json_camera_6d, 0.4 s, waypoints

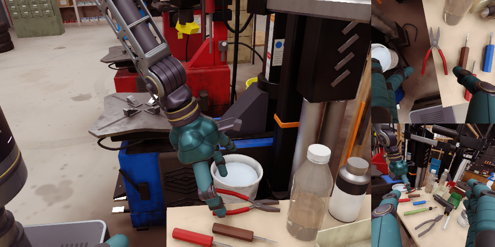R -33 201 340, 73 -31 61, 66 8 -75, 202, tips 0 -119 232, 37 116 235, 0 116 235, -37 116 235. L 97 176 782, 41 82 40, -16 50 -85, 123, tips 0 77 232, 37 -159 211, 0 -74 235, -37 -159 211. Camera 603, -6 -87 -50
{"right": {"position": [-0.033, 0.201, 0.340], "rotation": [-0.183, -0.946, -0.266, 0.659, 0.083, -0.748], "gripper": 0.202, "thumb": [0.000, -0.119, 0.232], "index": [0.037, 0.116, 0.235], "middle": [0.000, 0.116, 0.235], "ring": [-0.037, 0.116, 0.235]}, "left": {"position": [0.097, 0.176, 0.782], "rotation": [0.896, -0.288, -0.338, -0.160, 0.501, -0.851], "gripper": 0.123, "thumb": [0.000, 0.077, 0.232], "index": [0.037, -0.159, 0.211], "middle": [0.000, -0.074, 0.235], "ring": [-0.037, -0.159, 0.211]}}

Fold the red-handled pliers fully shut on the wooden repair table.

{"right": {"position": [-0.033, 0.201, 0.340], "rotation": [-0.184, -0.946, -0.267, 0.660, 0.082, -0.747], "gripper": 0.202, "thumb": [0.000, -0.119, 0.232], "index": [0.037, 0.116, 0.235], "middle": [0.000, 0.116, 0.235], "ring": [-0.037, 0.116, 0.235]}, "left": {"position": [0.108, 0.200, 0.793], "rotation": [0.893, -0.292, -0.343, -0.164, 0.498, -0.852], "gripper": 0.107, "thumb": [0.000, 0.069, 0.232], "index": [0.037, -0.164, 0.206], "middle": [0.000, -0.066, 0.235], "ring": [-0.037, -0.164, 0.206]}}
